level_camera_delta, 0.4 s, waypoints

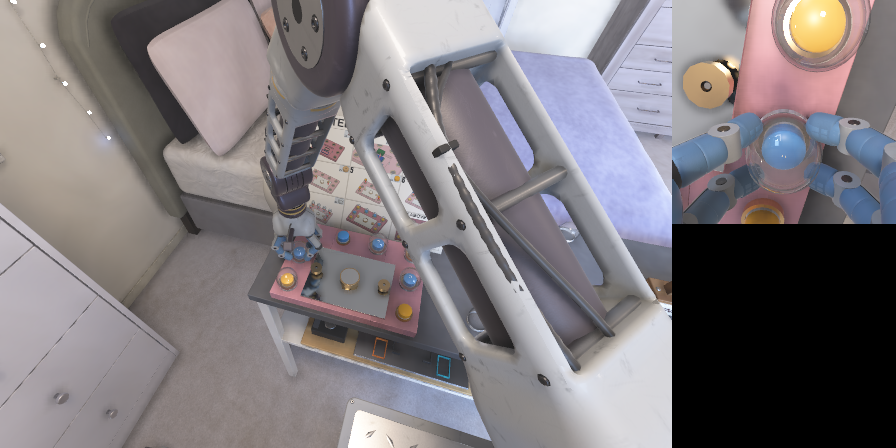R -91 618 438, 0 100 0, -100 0 3, 27, tips 19 -21 145, 18 22 145, -18 21 145, -18 -22 145. Base. Camera 673, 0 76 65, 100 0 0

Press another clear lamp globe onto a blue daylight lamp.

R500498500500500500504t499498500i500502500m500501500r500499500 B500500500
